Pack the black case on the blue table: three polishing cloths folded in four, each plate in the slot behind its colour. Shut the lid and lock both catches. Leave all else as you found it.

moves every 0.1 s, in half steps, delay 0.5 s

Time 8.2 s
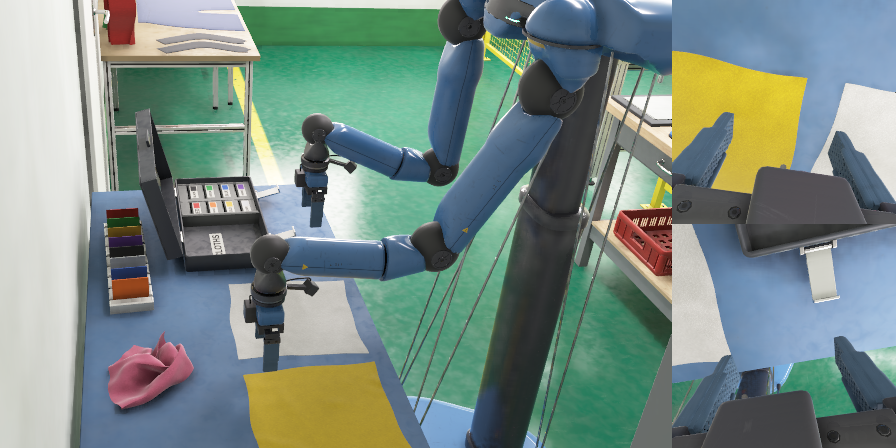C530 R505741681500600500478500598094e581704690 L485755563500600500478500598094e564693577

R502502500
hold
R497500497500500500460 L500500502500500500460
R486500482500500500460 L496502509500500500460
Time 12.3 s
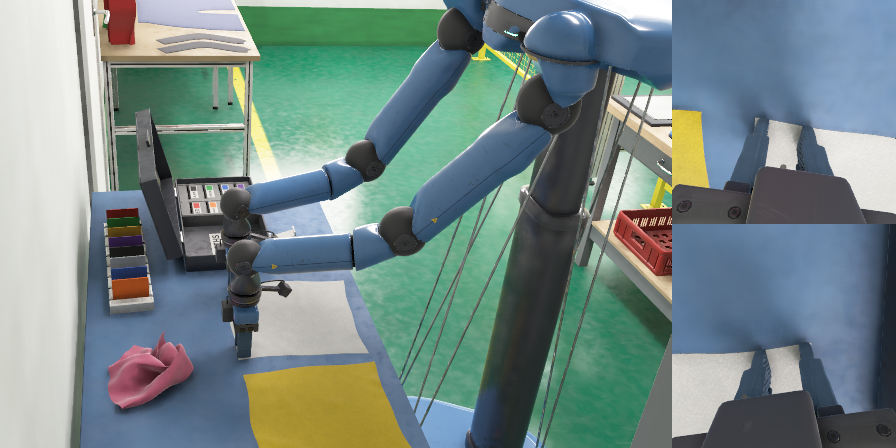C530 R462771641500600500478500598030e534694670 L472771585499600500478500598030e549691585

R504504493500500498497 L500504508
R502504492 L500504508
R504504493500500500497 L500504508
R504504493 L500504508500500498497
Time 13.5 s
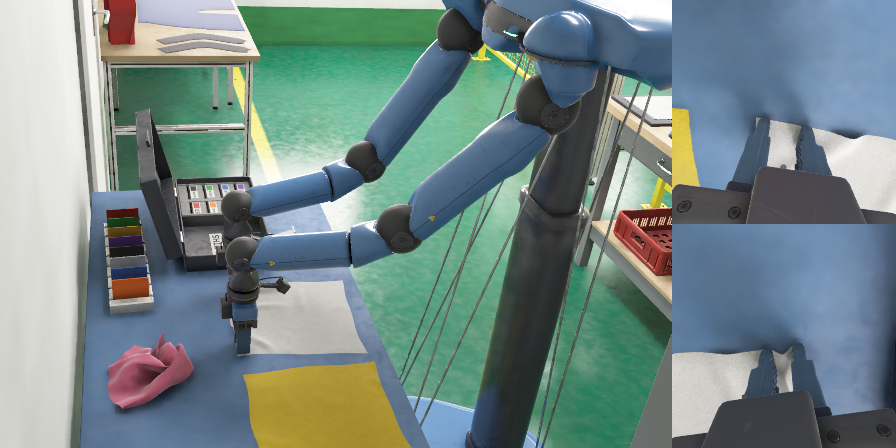C530 R463771638500600500478500598018e534694669 L471771588500600500478500598028e548690586

R500504500500500500497 L502504500500500498497
hold
R502504500500500500497 L500504500500500500497
hold
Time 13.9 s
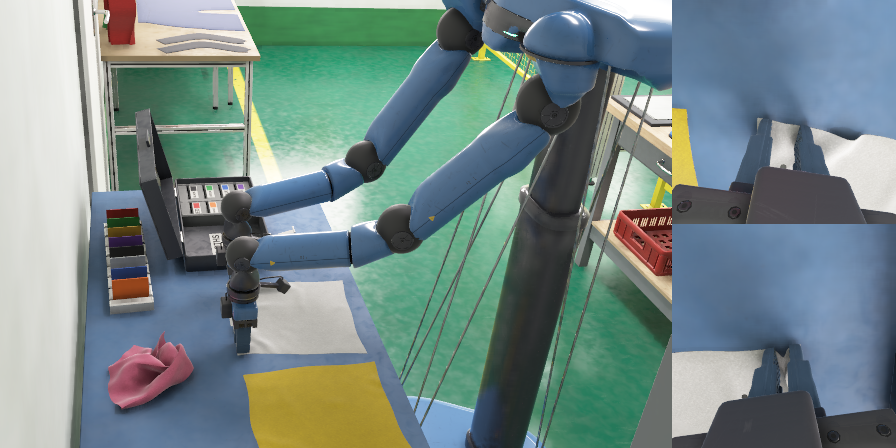C530 R463771638500600500478500598012e534694669 L471771589500600500478500598026e548690586

L502504500500500498497
R500504500500500498508
L502504500500500500497
hold
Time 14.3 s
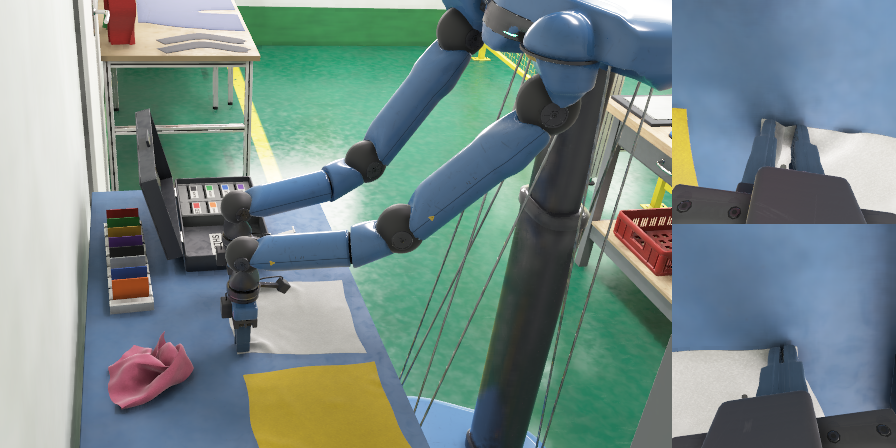C530 R463771637500600500478500598002e534694669 L471771589500600500478500598015e548690586

L502504500500500500497
hold
hold
R505492503499500504492 L506492499500500502497
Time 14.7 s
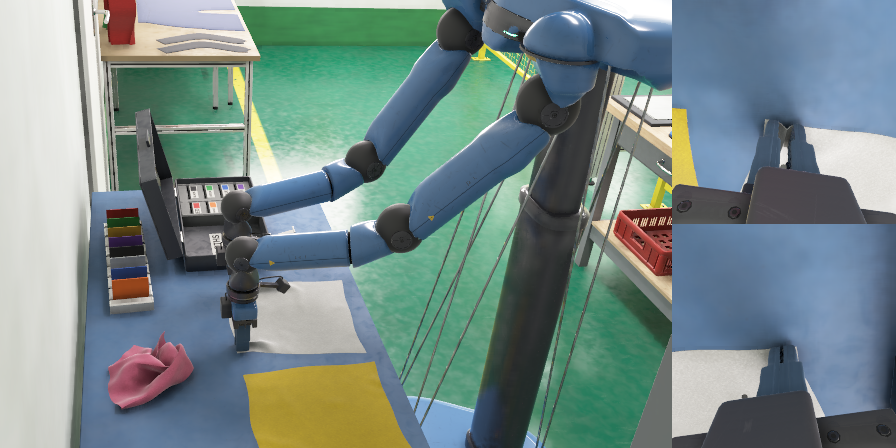C530 R463771637500600500478500598002e534694669 L471771589500600500478500598012e547690586

R514480503498500508500 L512480501499500506500
R521468505497500512500 L520468503497500512500
R525460506496500516500 L528460504496500516500
R532456505496500516500 L534456504496500516500
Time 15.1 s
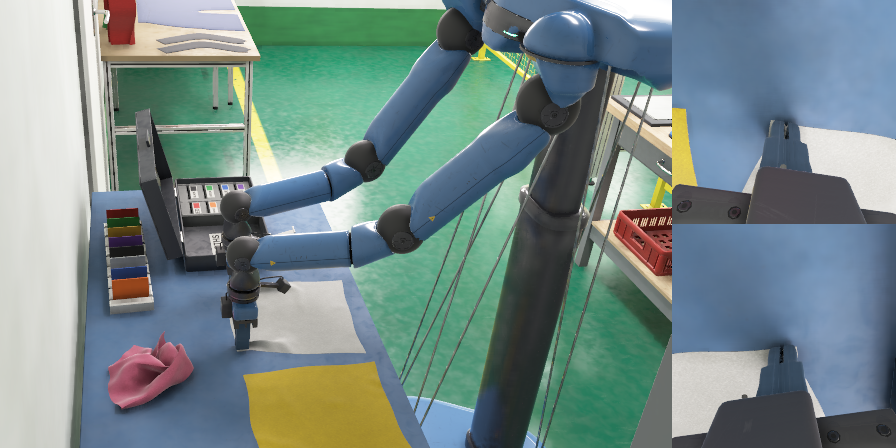C530 R463771637500600500478500598002e533694668 L471771589499600500478500598002e548690586

R536454506498500516500 L534454504494500515500
R536456506498500516500 L536456506494500515500
R537458507497500514500 L537458507497500514500
R541458509497500514500 L540458505497500514500
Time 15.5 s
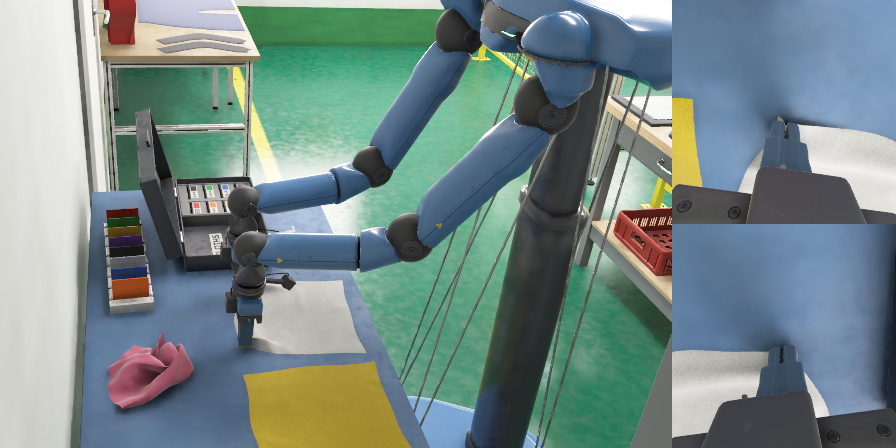C530 R465767638495600499478500598002e541699671 L473767589495600499478500598002e556696586

R543460508496500516500 L544460506496500516500
R545464508496500516500 L548464507494500515500
R547468509498500516500 L548466507494500515500
R549474509498500516500 L549474509496500516500
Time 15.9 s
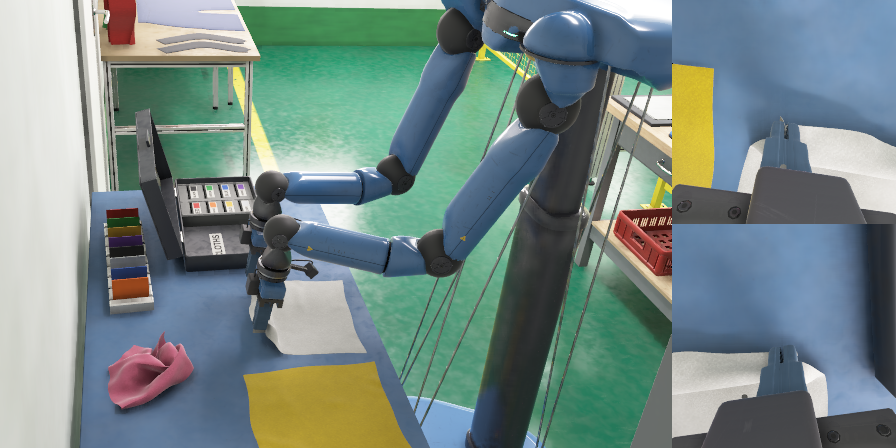C530 R473757639482598496478500598002e555705676 L481757590482598496478500598002e571704587

R549480509497500514500 L550482507496500516500
R549490509497500514500 L550488507496500516500
R550496507496500516500 L550496507496500516500
R550504507496500516500 L550504507497500514500
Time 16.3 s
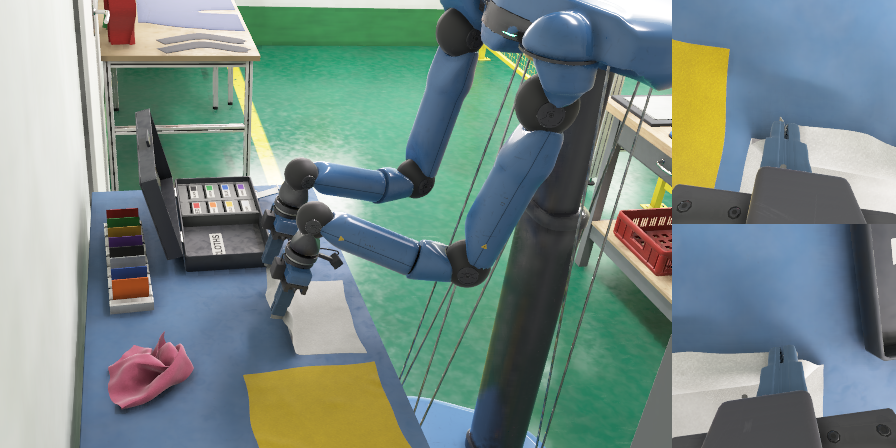C530 R483747641469595493478501598002e571710684 L492747592469595493478500598002e589709586

R549510509496500516500 L550510507497500514500
R549518509496500516500 L547516509496500516500
R547524509496500516500 L547524509496500516500
R545528508498500516500 L546530506496500516500
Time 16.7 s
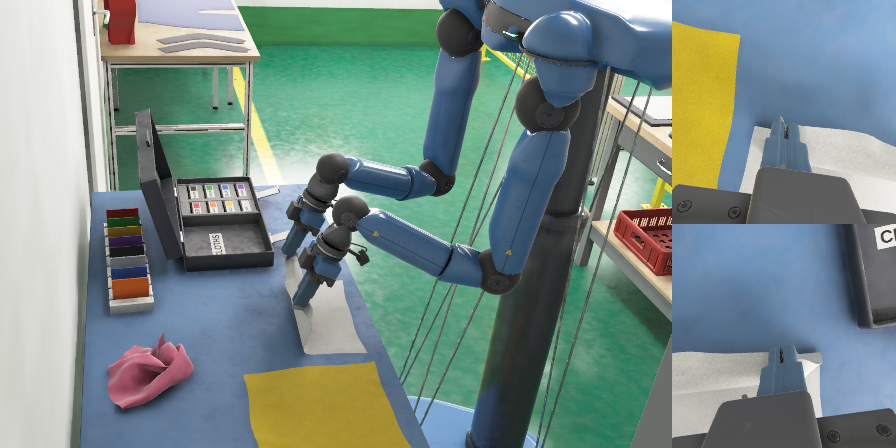C530 R493744643460591491478500598002e582710690 L501744593459591491478500598002e601710585

R543532508498500516500 L544534506496500516500
R541538507496498516500 L542536506496500516500
R539540507496498516500 L540538505494500515500
R537540507496500516500 L537540507494500515500
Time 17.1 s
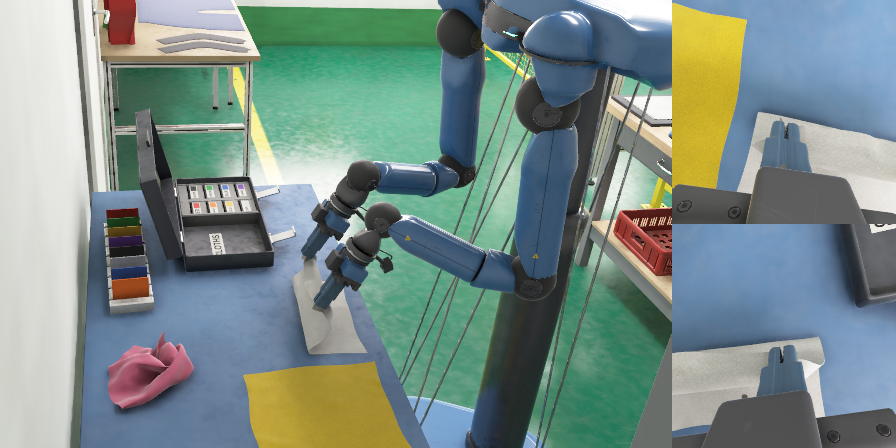C530 R504746644449585488478500598002e595709701 L512746595449585489478500598002e618709581

R533540508496500516500 L534540506496500516500
R529540507497500514500 L530540503496500516500
R527538506497502514500 L526538502497500514500
R519532504497502512500 L520532503497500512500
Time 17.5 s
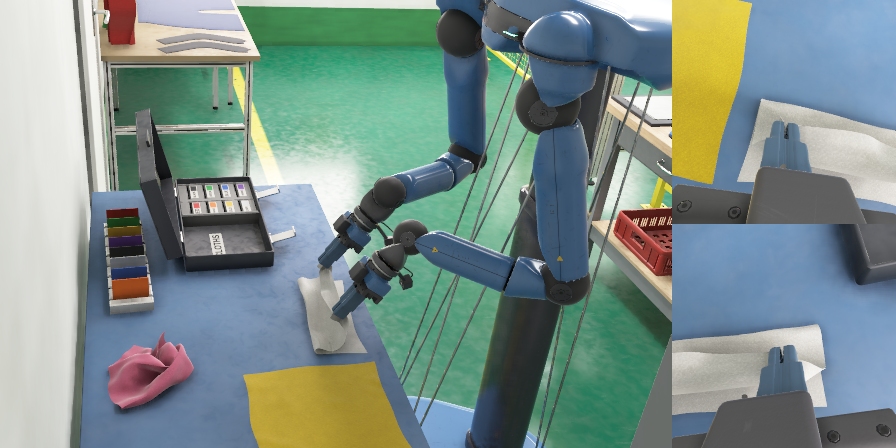C530 R514753646439578486478500598002e603705714 L522753597439578486478500598002e631706573

R514524503498500510500 L514524501498500510500
R508514502 L508512500
hold
hold
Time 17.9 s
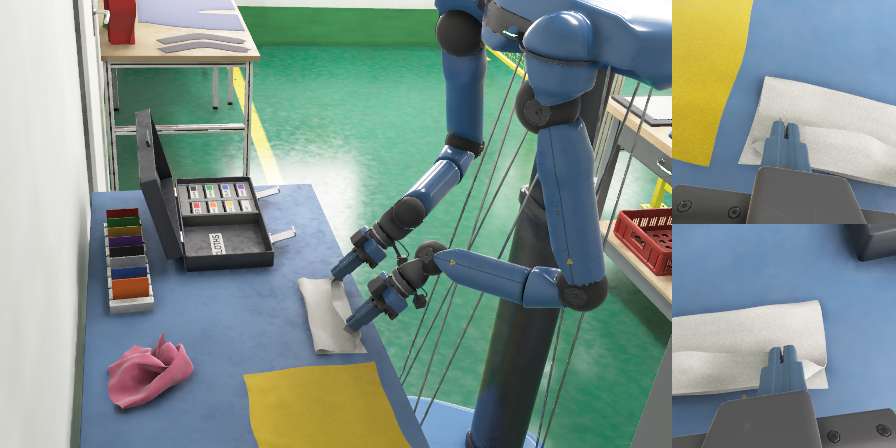C530 R522762647430570484478500597002e601701724 L530762598430570484478500598002e636703564

hold
R498496502 L498498500
R490486500 L490488498
R482476498 L482474496
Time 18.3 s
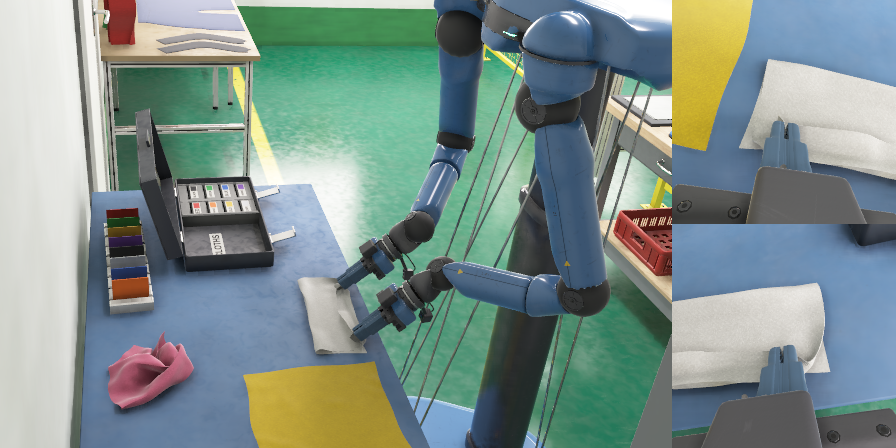C530 R525767648425564483478500598002e596701727 L533767599425564484478500598002e634702559

R474462496 L474460496
R468450495 L468452495
R466448496 L464448494
R464448496 L463448493
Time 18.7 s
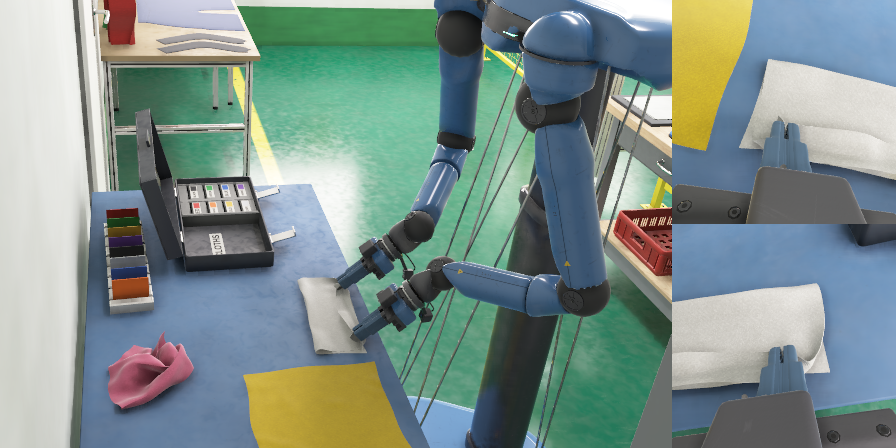C530 R525766648425564483478500598002e597701727 L533766599425565483478500598002e634702560

R459454493 L459454493
R453460491 L455460490
R448464492 L449464490
R446466492 L447468490
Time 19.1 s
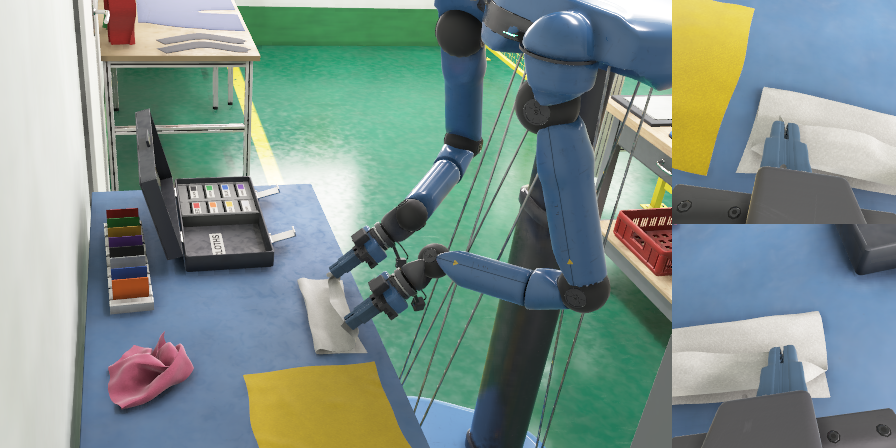C530 R519757647426565483478500598002e601701724 L527757598426565483478500598002e636703563

R445468491 L447468490
R448470492 L449470490
R464482494501500504500 L464482494499500504500
R484498496498500510500 L484498496498500510500
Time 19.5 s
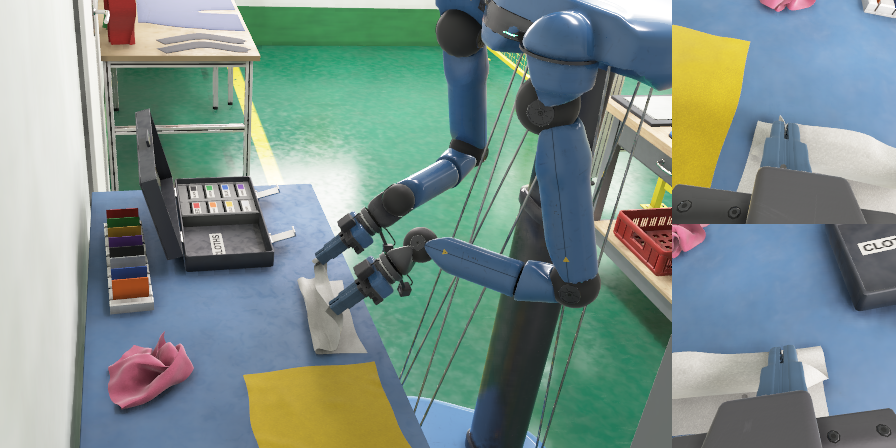C530 R509747645425564483478500598002e604703717 L517747596426565483478500598002e634705570

R510518500496500516500 L508518500496500516500
R530536505496500519500 L530536503496500519500
R539542507496500519500 L540542505495500521500
R539544507496500519500 L540544505493500521500
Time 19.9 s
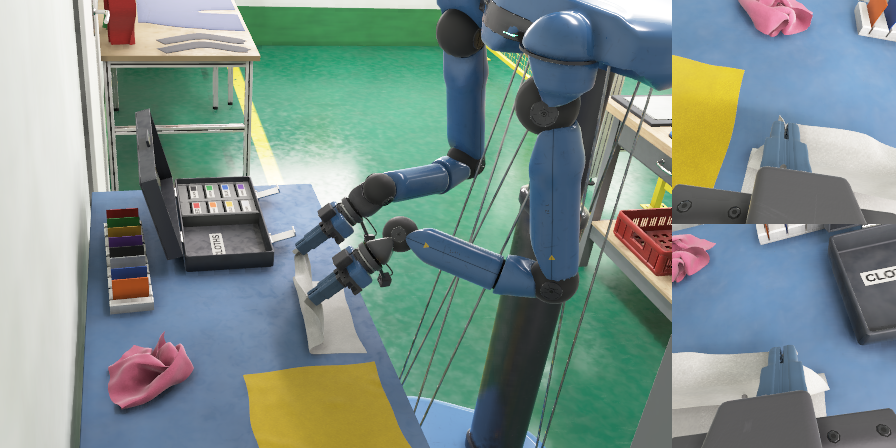C530 R497741643425564483478500598002e601706707 L505741594425564483478500598002e626708577

R538546505495500521500 L538546503493500521500
R538546505495500521500 L538546503495500521500
R537544507495500523500 L538544505495500521500
R537542507497500524500 L538542505495500521500
